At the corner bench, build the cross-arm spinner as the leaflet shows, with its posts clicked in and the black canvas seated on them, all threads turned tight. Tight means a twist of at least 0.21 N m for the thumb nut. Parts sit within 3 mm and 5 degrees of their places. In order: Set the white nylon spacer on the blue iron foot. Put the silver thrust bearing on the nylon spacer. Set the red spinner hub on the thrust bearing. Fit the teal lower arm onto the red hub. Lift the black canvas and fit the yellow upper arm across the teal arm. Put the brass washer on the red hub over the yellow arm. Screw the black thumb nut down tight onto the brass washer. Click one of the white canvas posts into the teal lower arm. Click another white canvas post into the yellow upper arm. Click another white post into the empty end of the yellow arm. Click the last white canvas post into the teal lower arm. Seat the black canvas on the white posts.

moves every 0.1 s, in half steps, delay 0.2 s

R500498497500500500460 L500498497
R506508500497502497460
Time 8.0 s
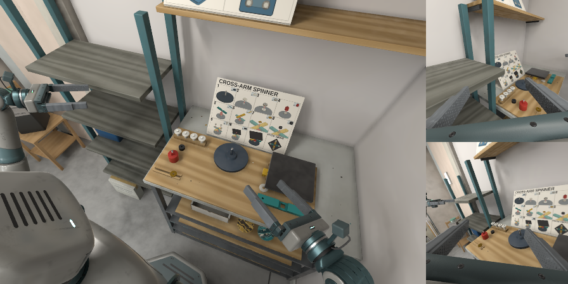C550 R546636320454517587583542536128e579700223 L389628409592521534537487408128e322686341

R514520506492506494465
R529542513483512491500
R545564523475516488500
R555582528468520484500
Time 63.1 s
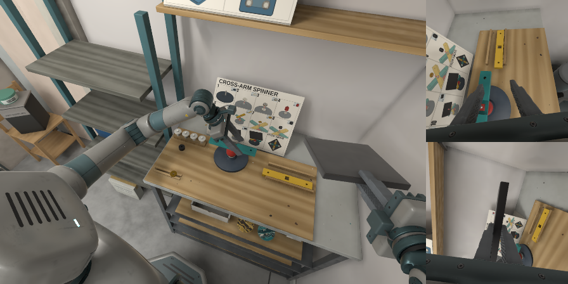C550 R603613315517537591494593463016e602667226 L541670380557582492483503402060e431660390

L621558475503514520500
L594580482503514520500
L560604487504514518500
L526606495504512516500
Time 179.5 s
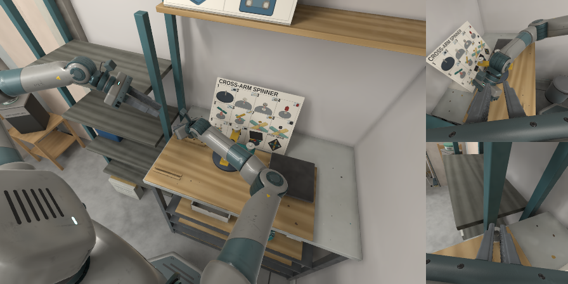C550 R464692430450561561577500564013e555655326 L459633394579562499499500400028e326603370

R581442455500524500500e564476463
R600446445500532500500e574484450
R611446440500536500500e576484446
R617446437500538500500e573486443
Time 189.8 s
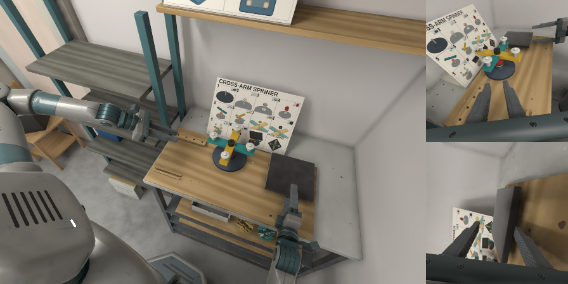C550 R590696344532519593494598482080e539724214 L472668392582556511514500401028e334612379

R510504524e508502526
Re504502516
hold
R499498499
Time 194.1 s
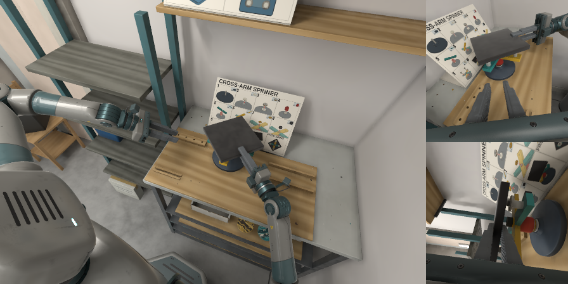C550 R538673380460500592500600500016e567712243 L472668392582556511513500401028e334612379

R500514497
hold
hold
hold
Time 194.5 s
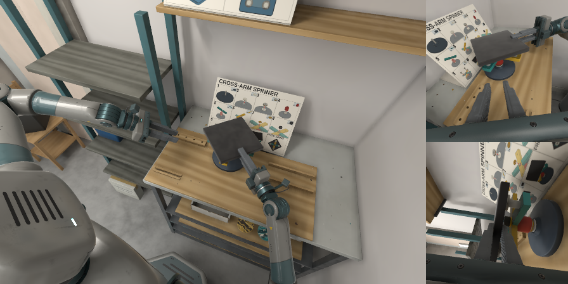C550 R538675380460499592500600501016e566713242 L472668392582556511513500401028e334612379

hold
R500498497500500500518
hold
hold
hold
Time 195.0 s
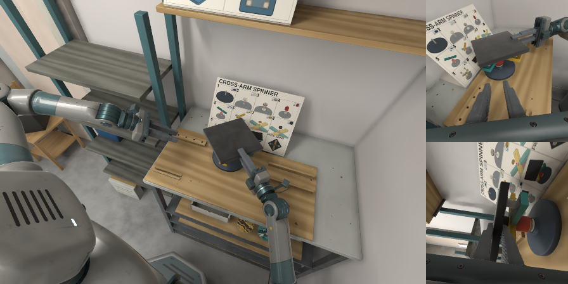C550 R538676380460500592500600500033e566713242 L472668392582556511513500401028e334612379

R503498489
R509498475
R521496447
R535490416
R546472395
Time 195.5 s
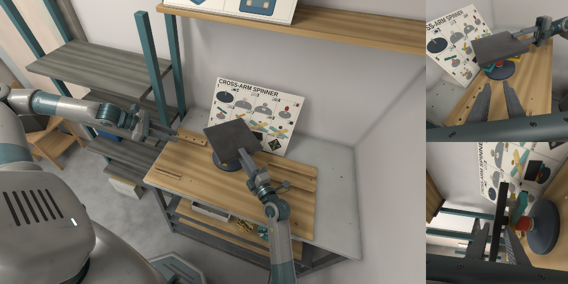C550 R539676378460500592500600500034e566713240 L472668392582556511513500401028e334612379

R548448389
R540436403
R528442425500498500500
R518458452
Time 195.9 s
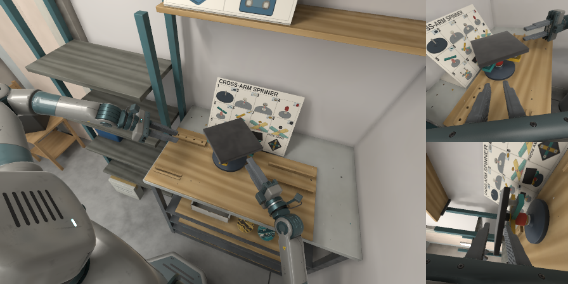C550 R546671363461500592500600500034e571708226 L472667392582556511513500401028e334612379

R509476475
hold
hold
hold
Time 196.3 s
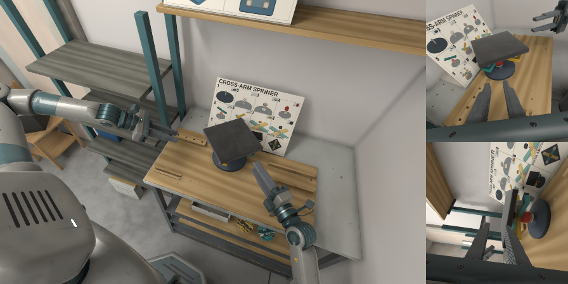C550 R549665355460500592500600500034e576702217 L472668392582556511513500401028e334612379

hold
hold
hold
hold
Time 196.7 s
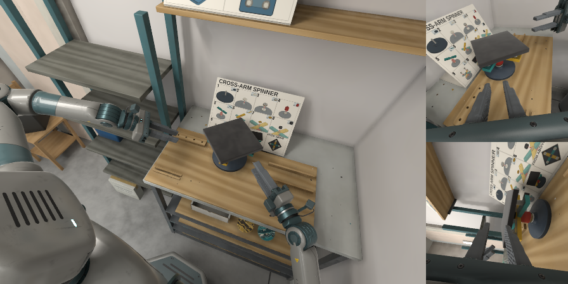C550 R549664355460500592500600500034e576702217 L472668392582556511513500401028e334612379

hold
hold
hold
hold
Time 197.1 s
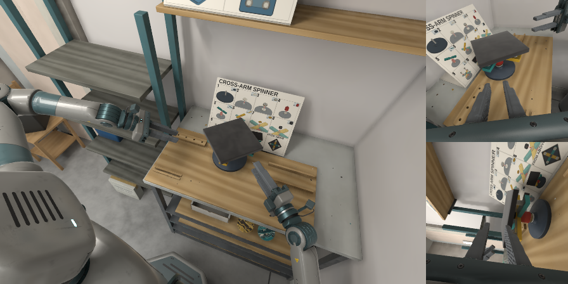C550 R549664355460500592500600500034e576702217 L472668392582556511513500401028e334612379

done
